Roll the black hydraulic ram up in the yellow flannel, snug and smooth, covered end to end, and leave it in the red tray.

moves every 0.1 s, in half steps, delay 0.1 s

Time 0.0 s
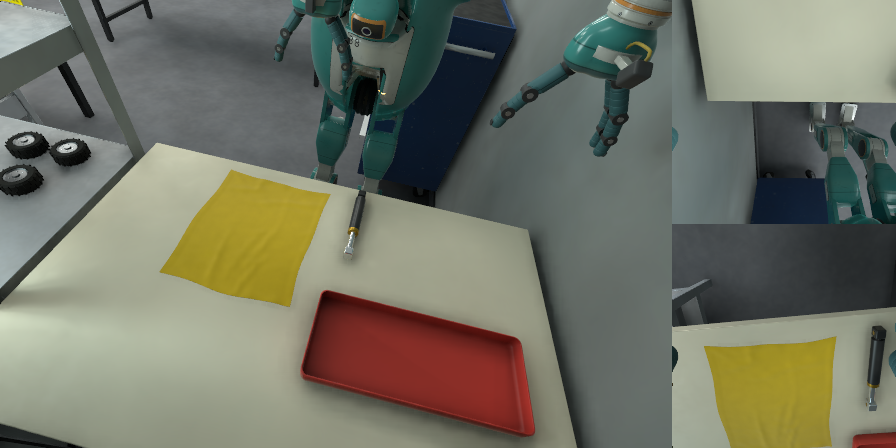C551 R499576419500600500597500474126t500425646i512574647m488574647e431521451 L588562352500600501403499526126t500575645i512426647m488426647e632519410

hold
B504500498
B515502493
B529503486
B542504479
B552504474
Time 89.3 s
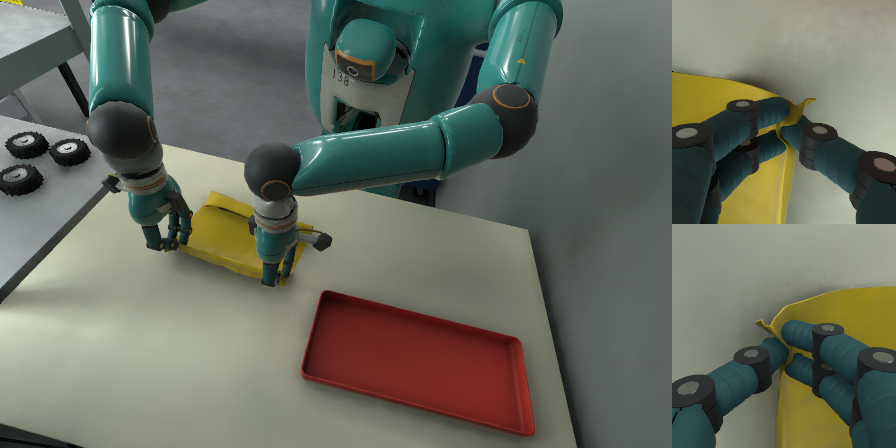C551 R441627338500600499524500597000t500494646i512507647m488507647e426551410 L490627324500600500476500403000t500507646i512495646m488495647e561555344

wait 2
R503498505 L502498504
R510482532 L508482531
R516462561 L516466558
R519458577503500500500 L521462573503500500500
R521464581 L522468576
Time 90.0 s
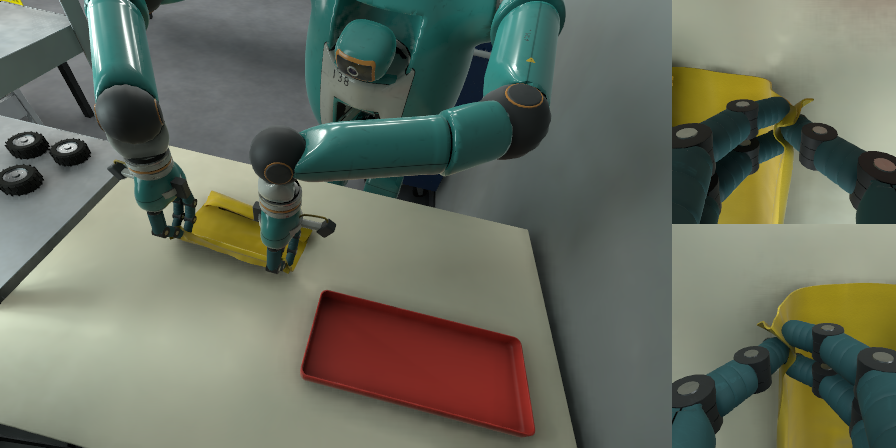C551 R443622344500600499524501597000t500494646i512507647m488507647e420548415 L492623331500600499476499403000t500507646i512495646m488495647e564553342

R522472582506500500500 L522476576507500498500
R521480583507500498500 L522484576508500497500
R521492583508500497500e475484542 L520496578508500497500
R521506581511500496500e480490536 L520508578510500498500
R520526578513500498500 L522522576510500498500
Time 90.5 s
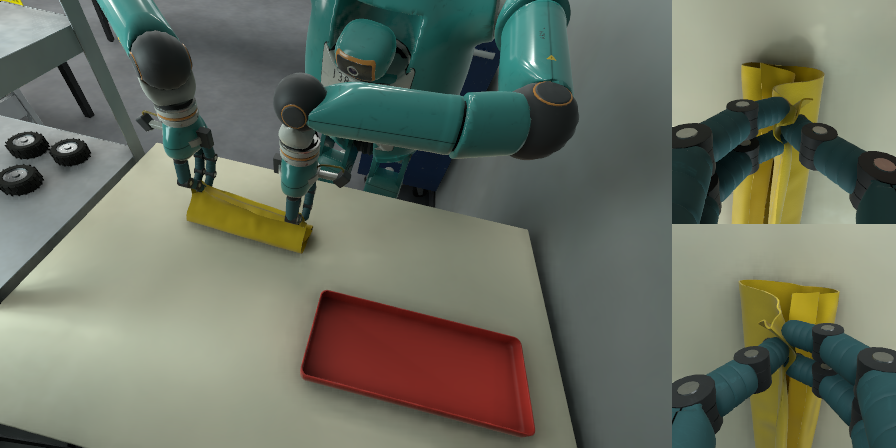C551 R449615367501600503523497597000t500494646i512507647m488507647e411542429 L497617352501600504476504403000t500507646i512495646m488495647e570552340

R519540577513500498500 L520532575510500498500
R517542572511500496500 L519534574510500498500
R515538565511502496500 L518534568510500498500
R513532556510502498500 L514530557510500498500
R512528547508500497500 L512526544508500497500
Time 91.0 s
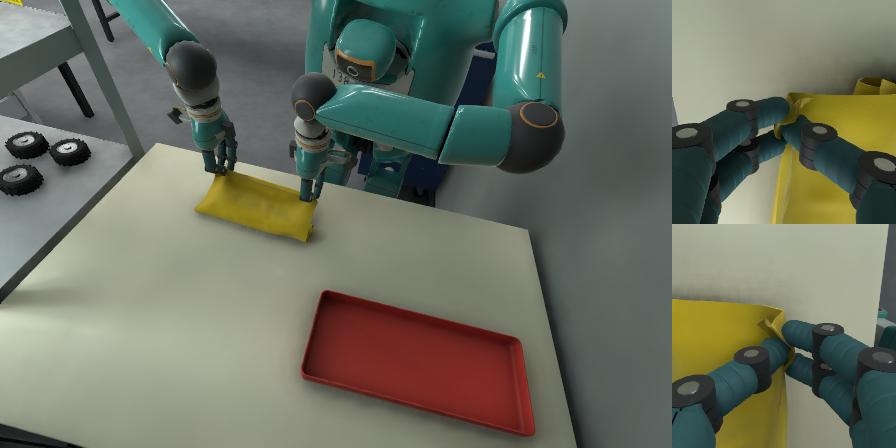C551 R454624388503599514524486596000t500494646i512507647m488507647e407546436 L502625373503599513476513404000t500507646i512495646m488495647e571560342

R512524544508500497500 L510526540508500497500
R509522542507500498500i500489495 L510526538510500498500
R506514526t500510494i500493496m500493496 L506514524t500492495i500505497m500506497
R502504510503500500500t500498498i500502499m500502499 L503504508t500501498i500496499m500497499
Rt500491499i500507499m500507499 Lt500508500i500491500m500491500
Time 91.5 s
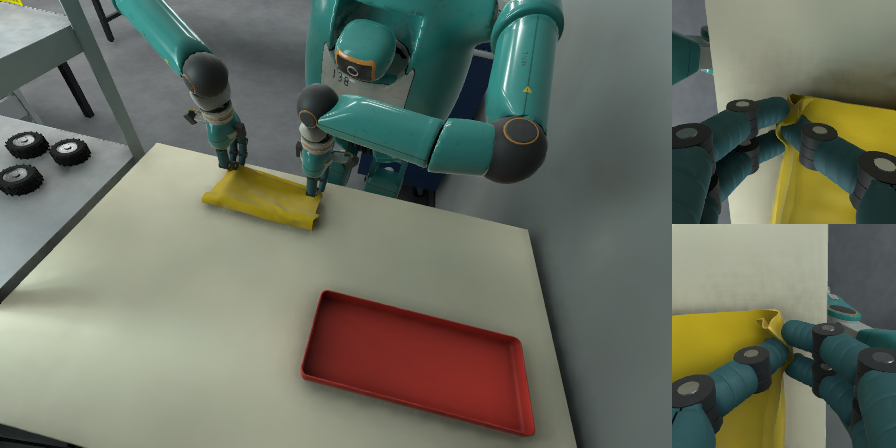C551 R457630399505598519524480595000t500494646i512507647m488507647e406549440 L505631384505598520476521405000t500507645i512495646m488495647e570566343

Rt500489500i500508500m500508500 Lt500509501i500490501m500489501
Ri500507500m500507500 Lt500509501i500492501m500491501
Rt500496500 Lt500504500m500496500
Ri500501500m500501500 Lt500501500i500499500
hold
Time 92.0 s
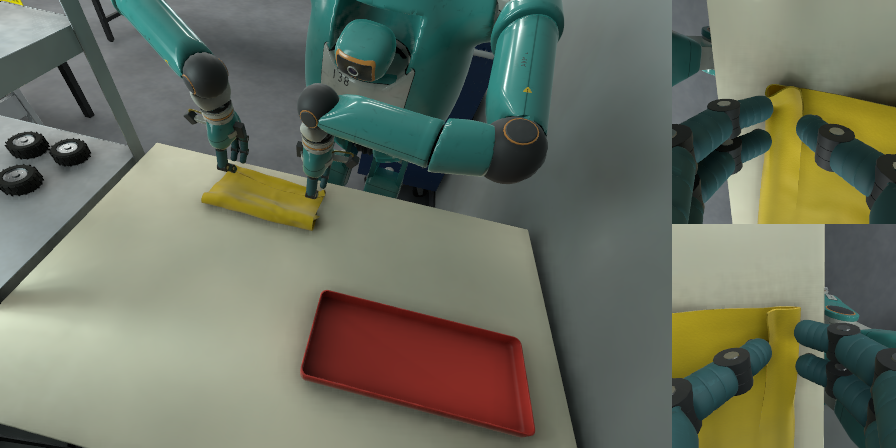C551 R456630399505598520524479595014t500483645i512515646m488515646e406549440 L505631384505598520476521405015t500517645i512485646m488485647e570566343

hold
R503486503t500492500i500508500m500508500 L499486504t500508500i500492500m500492500
R506474505 L496474507
R517476496 L485476505
R529488485 L472488502i500497500
R535494477e514502462 L460494497
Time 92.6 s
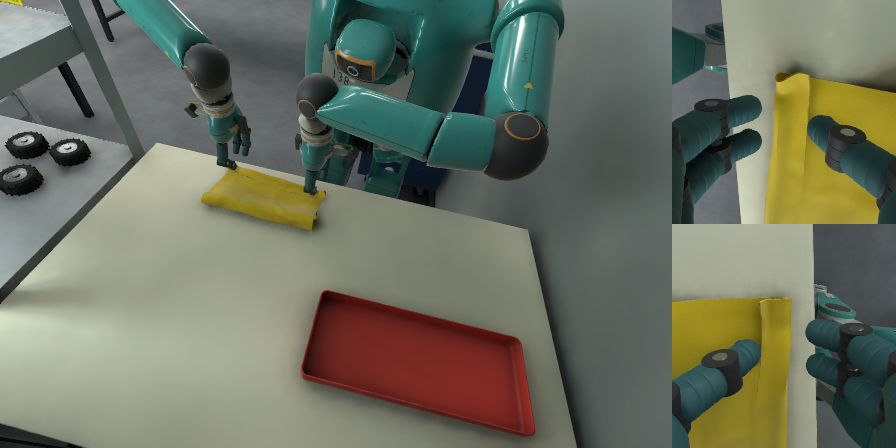C551 R459626399505598520524479595029t500476645i512522646m488522646e407547438 L503627385505598520476521405029t500524646i512477647m488478646e567563344

R534496476 L458496493
R521498484 L474498496
hold
hold
L500500500
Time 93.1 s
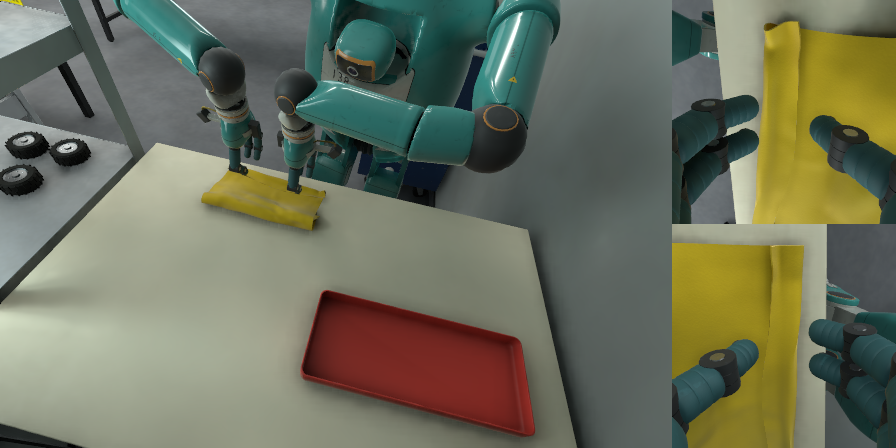C551 R465625395505598520524479595030t500476645i512523646m488523646e409548432 L496626384505598520476521405030t500524645i512477647m488477646e562563345

R500504500 L500504500
R500518503 L502518504
R502532507 L502534510
R502532507 L502534510
R502524507 L502524507
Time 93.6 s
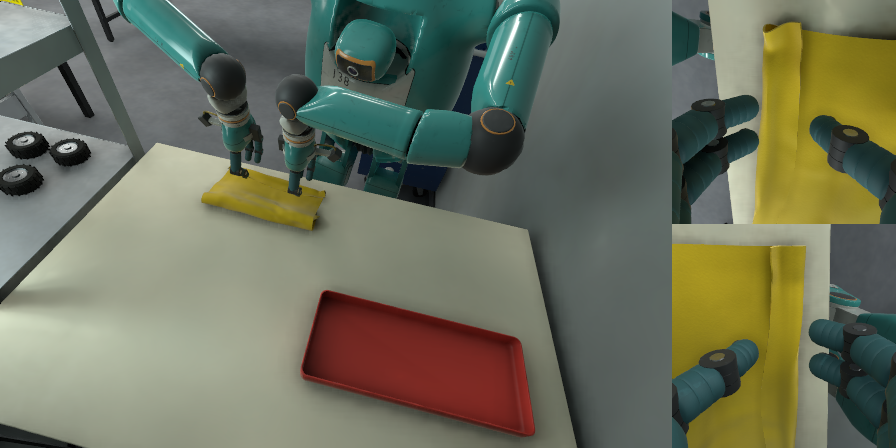C551 R465629395505598520524479595030t500476645i512523646m488523646e409550432 L496630385505598520476521405030t500524645i512477647m488477646e562565346

R502516507 L502514510
R504510511 L504508514
R504504517 L506504518
R504502520 L506502521
R506502521 L506502524
